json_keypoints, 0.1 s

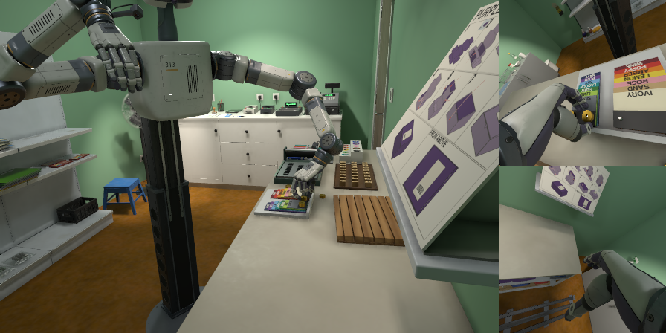R 457 -325 524, 0 0 -100, 100 0 0, 96, tips 15 -12 123, 21 106 124, 4 106 125, -13 107 122, -28 104 102. L 429 309 62, -1 0 -100, 42 91 0, 29, tips 15 -25 124, 24 -69 125, 6 -69 125, -10 -41 61, -22 -40 55. Base. Camera 1233 -605 559, -74 60 -29, 64 77 -5
{"right": {"points": [456.7, -325.3, 644.1, 398.7, -325.2, 524.1, 514.7, -325.3, 524.1], "thumb": [15.0, -12.0, 123.1], "index": [21.1, 105.6, 124.2], "middle": [4.0, 106.3, 125.3], "ring": [-12.5, 106.7, 121.6], "little": [-28.1, 104.4, 102.2]}, "left": {"points": [430.0, 308.0, 182.2, 439.5, 330.6, 62.3, 418.9, 286.4, 62.2], "thumb": [14.8, -25.0, 124.0], "index": [24.2, -68.9, 125.4], "middle": [5.8, -68.7, 124.8], "ring": [-10.2, -40.7, 61.1], "little": [-21.6, -39.7, 55.4]}, "base": [0.0, 0.0, 0.000]}

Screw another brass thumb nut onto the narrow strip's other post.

{"right": {"points": [456.3, -325.8, 644.0, 398.4, -325.7, 523.9, 514.4, -325.8, 524.0]}, "left": {"points": [429.6, 308.3, 182.5, 426.8, 332.9, 62.5, 431.4, 284.3, 62.4], "thumb": [14.9, -25.2, 124.1], "index": [24.2, -68.5, 125.4], "middle": [5.8, -68.6, 124.8], "ring": [-10.2, -40.7, 62.9], "little": [-21.5, -39.9, 57.7]}, "base": [0.1, -0.1, 0.000]}
